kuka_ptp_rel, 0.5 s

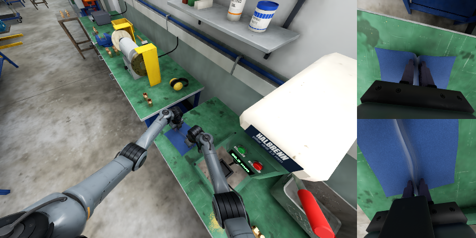R joints 36 -14 -27 44 -33 -77 4, 542 63 16, 4 6 -100, 85 -53 0, 19. L joints 41 3 -8 41 -35 -79 -84, 620 206 15, 0 2 -100, 85 -53 -1, 18. Torso joints 505. Base. Head 22 57. Camera 225 26 825, 50 21 -84, 38 -93 0

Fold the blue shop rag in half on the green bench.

R: PTP_REL {A1 0.09, A2 -0.07, A3 0.00, A4 -0.09, A5 0.05, A6 -0.03, A7 0.01}
R: GRIP(7.7)
L: PTP_REL {A1 -0.01, A2 0.01, A3 0.06, A4 0.08, A5 -0.07, A6 -0.08, A7 0.02}
L: GRIP(8.7)
